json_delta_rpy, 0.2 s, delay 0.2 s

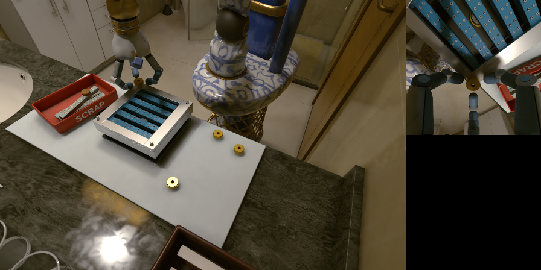R 434 -42 83, 0 0 -100, 54 -84 0, 39, tips 0 -27 133, 24 14 133, -24 14 132. Camera 722 414 481, -51 -39 -77, -65 76 4

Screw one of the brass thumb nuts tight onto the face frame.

{"arm": {"grip": 0.25, "thumb": {"thumb_x": 0.0, "thumb_y": 3.9, "thumb_z": 0.0}, "index": {"index_x": -2.4, "index_y": -0.9, "index_z": 0.1}, "middle": {"middle_x": 2.3, "middle_y": -1.2, "middle_z": 0.1}}}
